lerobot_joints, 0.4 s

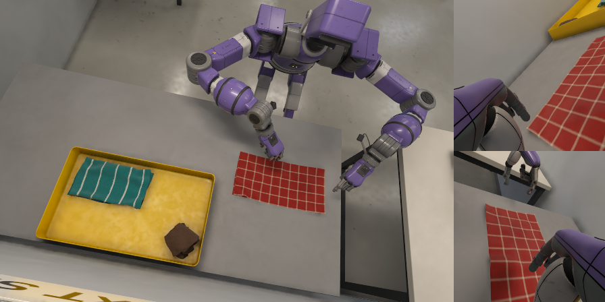R joints 125 50 -82 113 86 -61 11, 517 -82 904, 0 -1 -100, 60 80 -1, 40, tips 15 9 124, 15 85 125, 6 43 74, -10 40 66. L joints 112 68 -74 109 76 -47 14, 583 220 890, 18 -11 -98, -84 50 -21, 40, tips 15 -9 124, 15 -85 126, 6 -43 74, -10 -40 66. Torso joints 292. Base. Camera 944 -300 1882, -37 5 -93, -17 98 12
{"right_j1.pos": 124.6, "right_j2.pos": 50.2, "right_j3.pos": -81.9, "right_j4.pos": 113.0, "right_j5.pos": 86.0, "right_j6.pos": -61.3, "right_j7.pos": 11.3, "right_grip.pos": 42, "right_thumb_x.pos": 15.3, "right_thumb_y.pos": 8.8, "right_thumb_z.pos": 124.1, "right_index_x.pos": 15.4, "right_index_y.pos": 84.7, "right_index_z.pos": 125.1, "right_middle_x.pos": 6.3, "right_middle_y.pos": 43.4, "right_middle_z.pos": 74.3, "right_ring_x.pos": -10.0, "right_ring_y.pos": 40.5, "right_ring_z.pos": 65.8, "left_j1.pos": 112.0, "left_j2.pos": 67.7, "left_j3.pos": -74.1, "left_j4.pos": 109.3, "left_j5.pos": 76.2, "left_j6.pos": -47.0, "left_j7.pos": 13.9, "left_grip.pos": 42, "left_thumb_x.pos": 15.1, "left_thumb_y.pos": -8.8, "left_thumb_z.pos": 124.5, "left_index_x.pos": 15.1, "left_index_y.pos": -84.5, "left_index_z.pos": 125.6, "left_middle_x.pos": 6.4, "left_middle_y.pos": -43.3, "left_middle_z.pos": 73.9, "left_ring_x.pos": -9.8, "left_ring_y.pos": -40.1, "left_ring_z.pos": 65.9, "t1.pos": 291.5, "forward.pos": 0.0, "left.pos": 0.0, "turn_left.pos": 0.0}

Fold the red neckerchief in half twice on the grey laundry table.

{"right_j1.pos": 122.2, "right_j2.pos": 38.4, "right_j3.pos": -80.7, "right_j4.pos": 99.9, "right_j5.pos": 100.2, "right_j6.pos": -62.3, "right_j7.pos": -18.3, "right_grip.pos": 42, "right_thumb_x.pos": 15.3, "right_thumb_y.pos": 8.2, "right_thumb_z.pos": 124.0, "right_index_x.pos": 15.6, "right_index_y.pos": 84.8, "right_index_z.pos": 124.9, "right_middle_x.pos": 6.3, "right_middle_y.pos": 43.4, "right_middle_z.pos": 74.4, "right_ring_x.pos": -10.1, "right_ring_y.pos": 41.2, "right_ring_z.pos": 65.3, "left_j1.pos": 103.1, "left_j2.pos": 55.5, "left_j3.pos": -64.7, "left_j4.pos": 75.6, "left_j5.pos": 114.4, "left_j6.pos": -44.3, "left_j7.pos": -45.3, "left_grip.pos": 42, "left_thumb_x.pos": 15.2, "left_thumb_y.pos": -8.8, "left_thumb_z.pos": 124.2, "left_index_x.pos": 15.2, "left_index_y.pos": -84.8, "left_index_z.pos": 125.4, "left_middle_x.pos": 6.4, "left_middle_y.pos": -43.6, "left_middle_z.pos": 73.5, "left_ring_x.pos": -9.8, "left_ring_y.pos": -40.2, "left_ring_z.pos": 65.8, "t1.pos": 290.4, "forward.pos": 0.0, "left.pos": 0.0, "turn_left.pos": 0.0}
